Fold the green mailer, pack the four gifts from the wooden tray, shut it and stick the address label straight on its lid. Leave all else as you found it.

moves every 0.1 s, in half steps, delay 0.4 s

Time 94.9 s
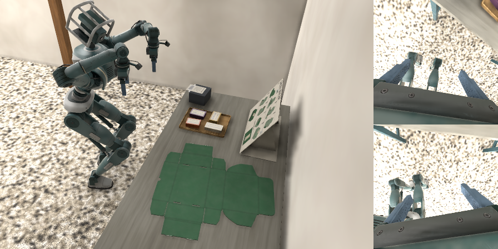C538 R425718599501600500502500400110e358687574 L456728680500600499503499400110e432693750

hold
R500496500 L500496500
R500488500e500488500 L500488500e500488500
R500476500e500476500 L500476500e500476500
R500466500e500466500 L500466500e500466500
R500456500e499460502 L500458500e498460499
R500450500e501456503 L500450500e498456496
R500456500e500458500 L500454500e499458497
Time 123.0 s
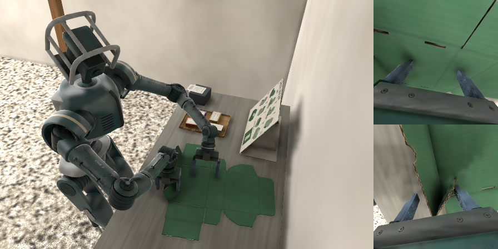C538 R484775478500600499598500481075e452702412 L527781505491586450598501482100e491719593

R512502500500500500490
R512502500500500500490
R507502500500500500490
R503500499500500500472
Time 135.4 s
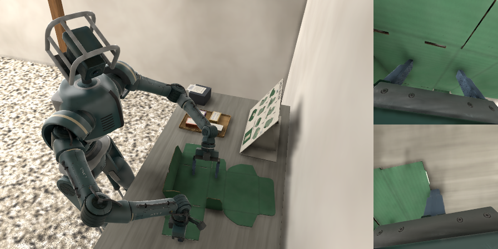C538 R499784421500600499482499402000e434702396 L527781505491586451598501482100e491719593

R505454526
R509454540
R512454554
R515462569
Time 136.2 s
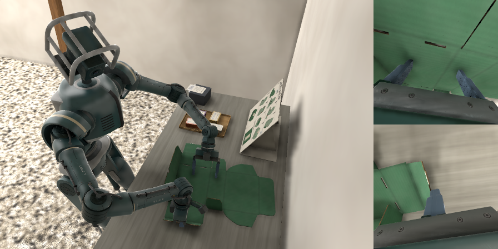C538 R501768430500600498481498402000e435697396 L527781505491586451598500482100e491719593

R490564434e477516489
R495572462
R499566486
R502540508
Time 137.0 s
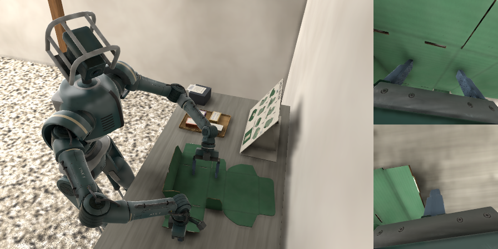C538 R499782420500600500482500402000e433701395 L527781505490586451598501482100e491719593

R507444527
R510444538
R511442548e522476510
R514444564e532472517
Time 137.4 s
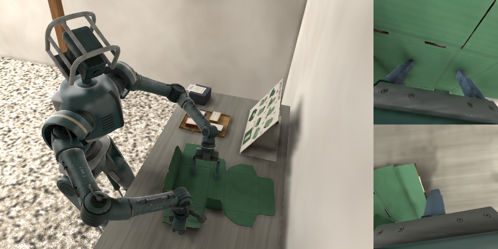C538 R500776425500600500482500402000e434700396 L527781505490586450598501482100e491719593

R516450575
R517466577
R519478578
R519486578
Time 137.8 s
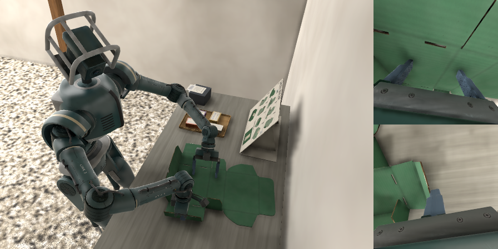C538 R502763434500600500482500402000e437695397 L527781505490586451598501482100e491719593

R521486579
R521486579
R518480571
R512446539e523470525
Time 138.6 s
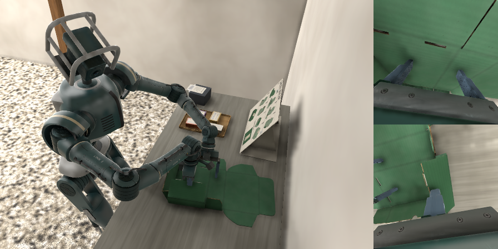C538 R508751468500600500482500402000e455692413 L527781505490586450598501482100e491719593

hold
hold
hold
R501516510501472498540
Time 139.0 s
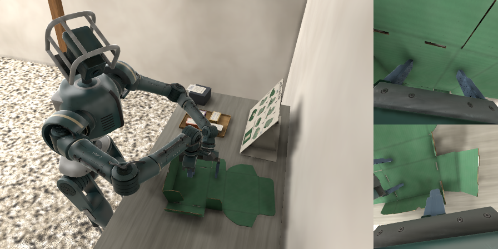C538 R508740467500600500482500402000e456685413 L527781505490586450598501482100e491718593

R501530522502444497540
R500536528502436497540
R502536529502436497540
R501534526502436497540
R500536523502436497540 L497514501501500498484
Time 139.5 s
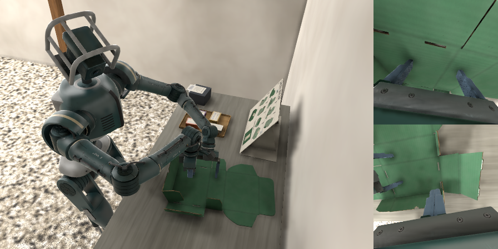C538 R508742469501600501496501400004e456686413 L527781505490586450598501482100e491718593

R501538522502436497540 L494494506
R501540519502436497540e501516505 L494468510501502498500
R501540514503436495540e503510506 L497444510499514495500
R499542509503434495538 L493438512498530492500
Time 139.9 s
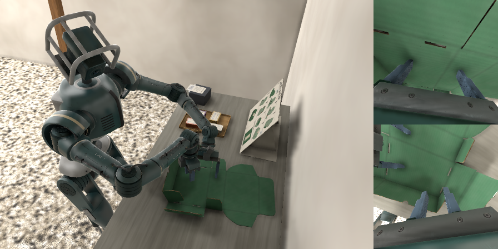C538 R508750475503600503544502410040e457691416 L527781505490586450598501482100e491718593

R500542504502436497500 L493442512498546487500
R501544503502440497500 L495440513497560485500
R499544502502456497500 L491442516497566485500
R499542502501472498500 L483448518497566485500
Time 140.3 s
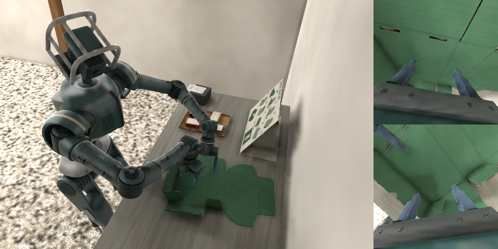C538 R508759479503600507582501442076e458694417 L526773507489587451597498474084e491715596

R500542500 L470464524498564483500
R501542498 L459482530497564482500e499482518
R500544500 L453494533496566484500
R500542500 L449498535497566485500
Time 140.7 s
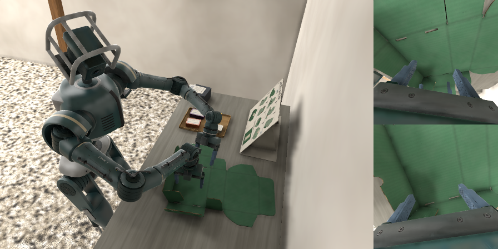C538 R508768479502599510598500478100e457699418 L524760510478588457575486435084e493710597

R500536500 L447500534498566483500
R500530500 L450500533498566483500
R500528500 L450502533497566485500
R500526500 L449502535497566485500
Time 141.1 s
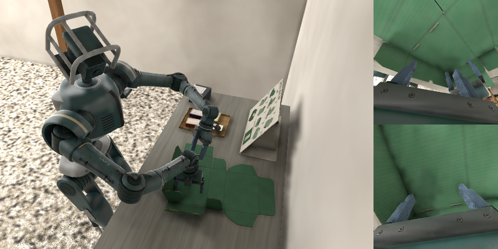C538 R508778479502599510598500481100e457704420 L515756517471590467532477408084e493706600

R500522500 L449500535497566482500
L453502533496566484500
L453502533497566485500e492488521
L453502533497564485500
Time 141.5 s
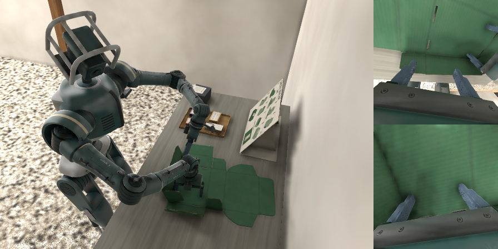C538 R508783479502599510598500481101e457707421 L503756524470593481480474406084e491706604

L450500533497566485500
L450500533497566485500
L453500533498566483500
L453504533498564483500
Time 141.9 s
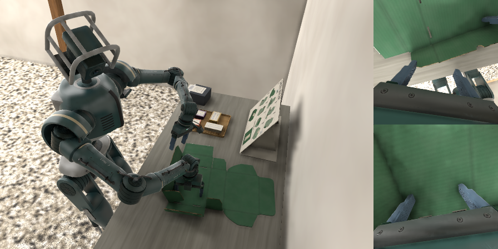C538 R508783479501600510598501481101e457708422 L492756532477597492434478429084e489704610

L458516528497564485500
L467532525497562485500
L480546514497550489500
L492556505498536492500
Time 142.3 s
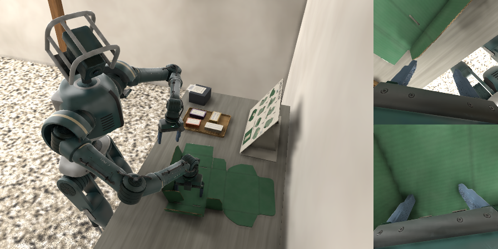C538 R508783479501600510598501481101e457708422 L481756540488599499405488471084e486702615

L500562500499520495500e496518500
Re500502500 L507556500
L535534495
L563512491
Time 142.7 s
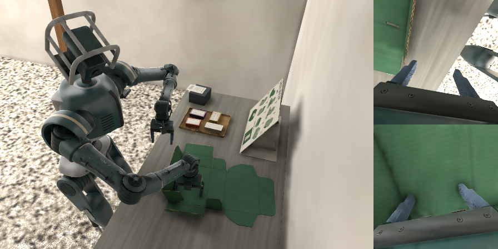C538 R508783479501600509598501481101e457708422 L474764544498600500401498513084e482704619

L574502481
L568506471
L553510453
L539510442
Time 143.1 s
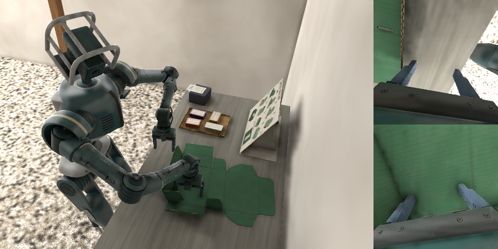C538 R508783479501600509598501481101e458707422 L479774543500600500402500519083e482707618

L522510434
L511510434
R500522500 L498508436
L487500444
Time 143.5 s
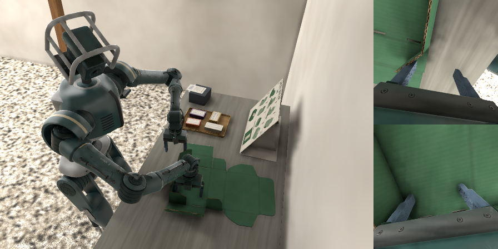C538 R508783479501600509598501481101e458707422 L493773536502600499402502518084e486707612

L481500454e514504457
L481500466499500502460
L492502479499500502460
L503502490500502500460
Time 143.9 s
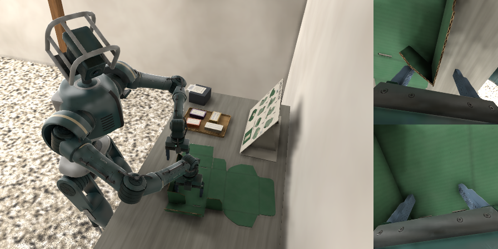C538 R508783479501600509598501480100e458707422 L494774522500600500402500518084e492711599

L511502497500502500460
L511502497500500500460
L509502496500500500460
L512502495500500500460
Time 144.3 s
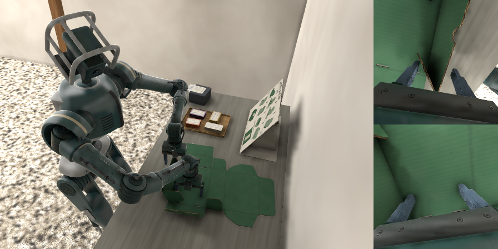C538 R508783479501600510598501480100e458707422 L491774516500600500402500518068e494712591

L512502495499500502463
L512502495
L506502497500500500500
L498502499
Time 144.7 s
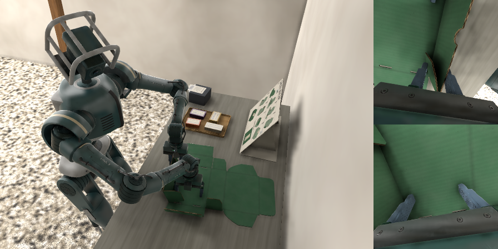C538 R508783479501600509598501480100e458707422 L492774515500600500402500519032e495712591

R500522500501500498500
hold
hold
L490500501501502505519
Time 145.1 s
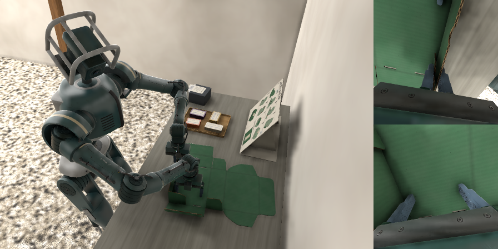C538 R508783479501600509598501481100e458707422 L495774515502600499402502518011e495711590

L488498500
L493498500
L500496500
L506478501
L508456502
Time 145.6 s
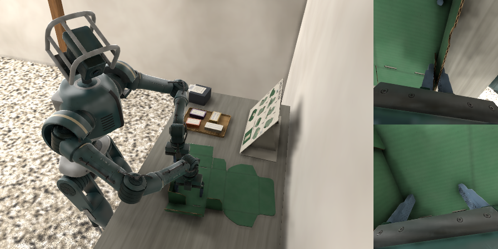C538 R508783479501600509598501481100e458707422 L494774515501600500402501518014e495711590

L511446502
L514448504500500500470
L531450511500494500500
L549456519500486500500
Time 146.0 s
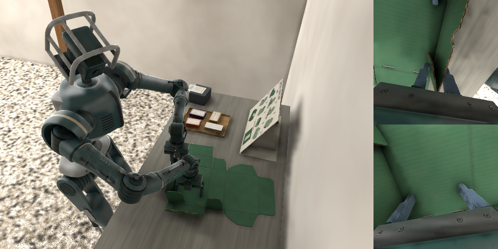C538 R508783479501600509598500481100e458707422 L494771515500600500402500518030e495711590

L566476522500466500500
L574498525501446503500
L574512527501438503500
L574516527500436500500e497500510
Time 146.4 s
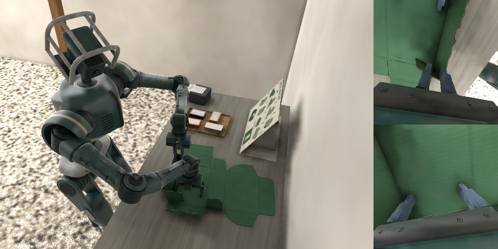C538 R508783479501600510598500481100e458707422 L497759516500600500401500517016e496705592

L576518528501436498500e498498508
L573520529501438498500e498502503
L568528531500438500500e497510501
L565534536500436500500e495512504
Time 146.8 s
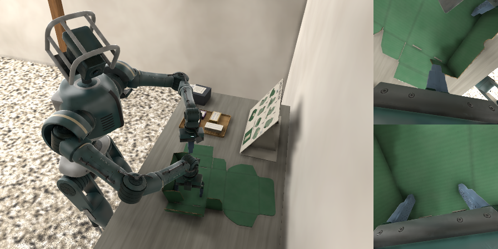C538 R508783479501600510598500481100e458707422 L512757522499600500402499481000e496703596

L561538538500436500500e495512504
L557542541500436500500
L553544540501438498500
L551546539501442498500
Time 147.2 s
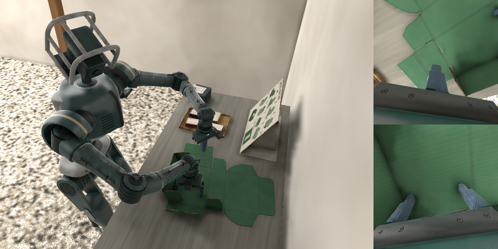C538 R508783479501600510598500481100e458707422 L527761528500600500422500437000e495704597

L543556530500458500500
L530560520500480500500
L516550509501494498500
L506534501
